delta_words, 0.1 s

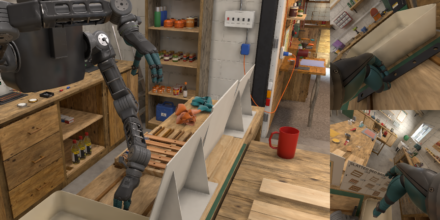R -55 276 1044, 0 100 0, 76 0 -65, 96, tips 15 -12 123, 21 106 124, 4 106 125, -13 107 122. L -151 826 1068, -2 100 -4, 41 4 91, 19, tips 15 -27 124, 23 -61 125, 6 -61 125, -10 -40 59. Base. Camera 866, 1 35 93, 100 -2 0

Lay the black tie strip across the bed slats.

L up 10 close 14t502480494i498511496m500508496r500499498 B500500500
